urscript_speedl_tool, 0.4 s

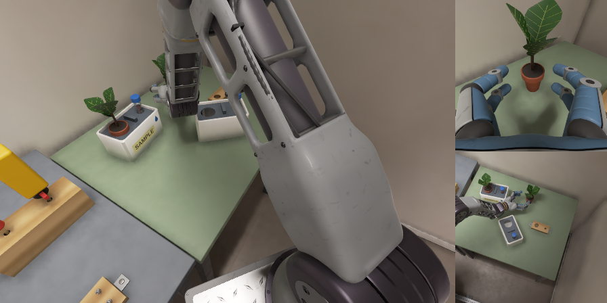R -223 442 711, -38 35 86, 92 0 40, 72, tips 18 -45 146, 18 44 147, -18 45 146, -18 -46 147. Base. Camera 539, 0 75 66, 100 0 0

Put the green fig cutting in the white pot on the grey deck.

speedl(in_tool([0.010, 0.005, 0.071, 0.00, 0.00, 0.00]), a=5)
rq_move(109)
set_thumb([0.000, 0.000, 0.000])
set_index([0.000, 0.000, 0.000])
set_middle([0.000, 0.000, 0.000])
set_ring([0.000, 0.000, 0.000])
set_base([0.000, 0.000, 0.000])
